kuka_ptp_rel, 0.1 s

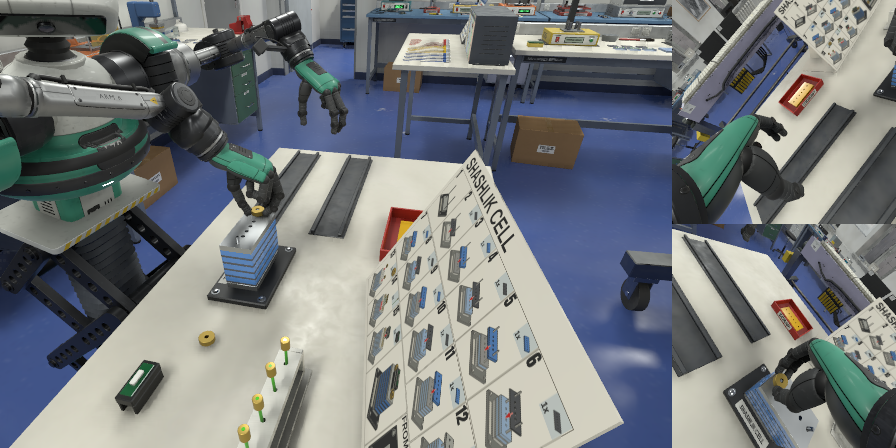R joints 129 33 -113 126 73 -52 68, 415 22 121, 0 0 -100, 83 56 0, 16, tips 15 32 124, 24 62 125, 6 63 126, -10 42 57, -22 41 51. L joints 107 98 -80 131 87 -70 23, 415 321 182, 0 0 -100, -98 21 0, 77, tips 15 -1 124, 24 -93 125, 7 -93 126, -10 -40 66, -22 -39 59. Torso joints 230. Base. Camera 776 -516 496, -30 78 -54, 93 36 0

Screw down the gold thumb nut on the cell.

R: PTP_REL {A1 0.15, A2 -3.94, A3 0.73, A4 -1.26, A5 1.09, A6 -7.03, A7 11.38}
R: GRIP(1.6)
L: PTP_REL {A1 0.00, A2 -0.10, A3 0.01, A4 -0.03, A5 -0.04, A6 -0.04, A7 0.07}
L: GRIP(77.0)
